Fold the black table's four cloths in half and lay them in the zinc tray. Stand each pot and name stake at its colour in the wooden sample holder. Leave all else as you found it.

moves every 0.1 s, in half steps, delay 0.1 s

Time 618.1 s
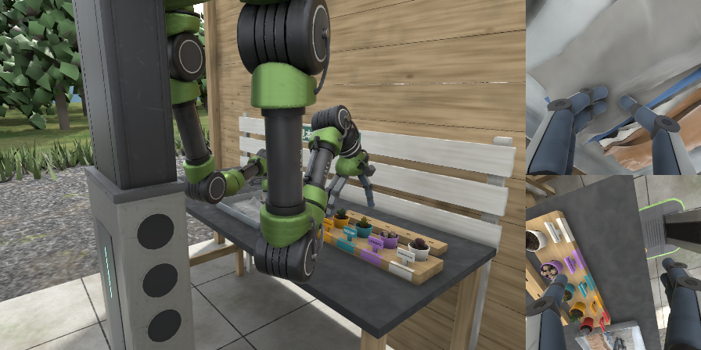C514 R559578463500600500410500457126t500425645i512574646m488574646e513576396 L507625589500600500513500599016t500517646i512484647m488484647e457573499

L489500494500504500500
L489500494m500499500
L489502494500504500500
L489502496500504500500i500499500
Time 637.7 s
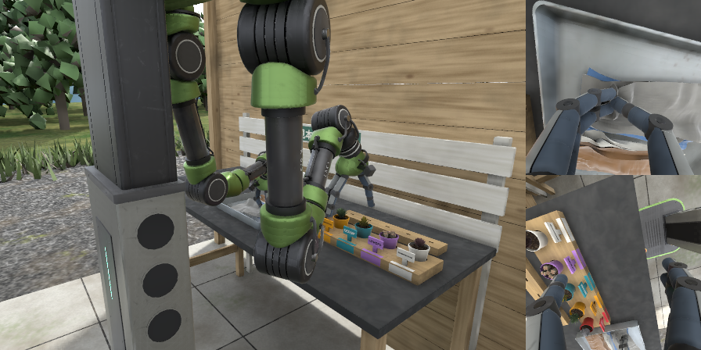C514 R559578464500600500410500457126t500425645i512574646m488574646e513576396 L501622575500600500430500572000t500504641i512495643m488495643e458574497

L495510496
L496510494500494500500
L496508494
hold
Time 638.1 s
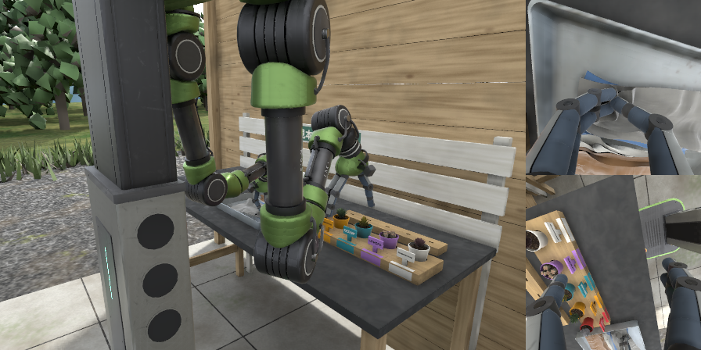C514 R559578464500600500410500457126t500425645i512574646m488574646e513576396 L500624575500600500428500569000t500504641i512495643m488495643e458574496

hold
hold
hold
L501504498
L501506496
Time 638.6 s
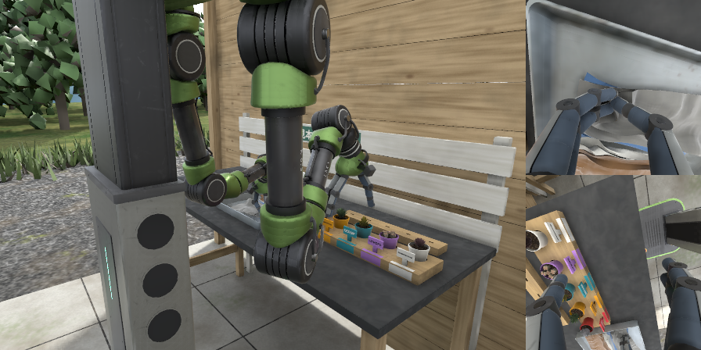C514 R559578464500600500410500457126t500425645i512574646m488574646e513576396 L500624574500600500427500568000t500504641i512495643m488495643e458574496

L501508496
L501506496
L499506497
L499506497
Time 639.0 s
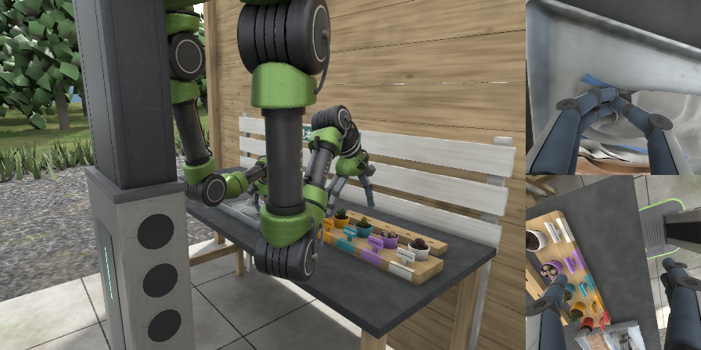C514 R559578463500600500410500457126t500425645i512574646m488574646e513576396 L500626574500600500427500568000t500504641i512495643m488495643e458574496

L499504497
L499502497
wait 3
Lt500483490i500513494m500513494
L501502496t500497498i500501499m500501499
L504502495t500513503i500487502m500487502
L504502493t500519504i500482503m500482503
